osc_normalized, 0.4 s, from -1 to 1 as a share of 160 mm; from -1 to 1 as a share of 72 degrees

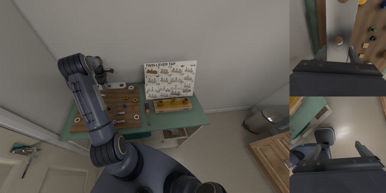R 331 -349 1287, 0 0 -100, 0 -100 0, 110. L 439 579 973, 1 1 -100, -86 -50 -1, 67. Base. Head 25 52. Camera 40 33 1583, 56 26 -78, 43 -90 0

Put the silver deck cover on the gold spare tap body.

[0.001, -0.003, -0.001, 0.000, 0.000, 0.000, -1.00, 0.042, -0.570, 0.095, 0.001, 0.005, 0.006, -0.05, 0.000, 0.000, 0.000, 0.000, 0.000]
